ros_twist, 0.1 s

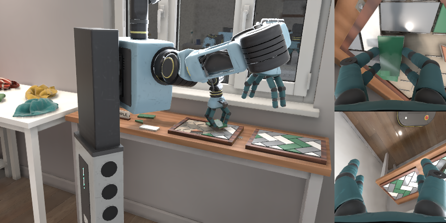R 353 -312 274, 0 0 -100, 0 100 0, 112, tips 19 -66 131, 19 66 131, -19 66 131, -19 -66 131. L 518 70 53, 16 -4 -99, -96 21 -17, 39, tips 19 28 131, 19 -27 131, -19 -28 131, -19 28 131. Base. Camera -434 -961 506, 52 81 -28, 85 -53 3

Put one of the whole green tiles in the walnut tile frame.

right_twist: {linear: {x: 0.000, y: 0.000, z: 0.000}, angular: {x: 0.00, y: 0.00, z: 0.00}}
right_gripper: {position: 0.112}
right_thumb: {thumb_x: 0.000, thumb_y: 0.000, thumb_z: 0.000}
right_index: {index_x: 0.000, index_y: 0.000, index_z: 0.000}
right_middle: {middle_x: 0.000, middle_y: 0.000, middle_z: 0.000}
right_ring: {ring_x: 0.000, ring_y: 0.000, ring_z: 0.000}
left_twist: {linear: {x: 0.004, y: 0.001, z: -0.041}, angular: {x: 0.00, y: 0.00, z: 0.00}}
left_gripper: {position: 0.025}
left_thumb: {thumb_x: 0.000, thumb_y: 0.000, thumb_z: 0.000}
left_index: {index_x: 0.000, index_y: 0.000, index_z: 0.000}
left_middle: {middle_x: 0.000, middle_y: 0.000, middle_z: 0.000}
left_ring: {ring_x: 0.000, ring_y: 0.000, ring_z: 0.000}
cmd_vel: {linear: {x: 0.000, y: 0.000}, angular: {z: 0.00}}
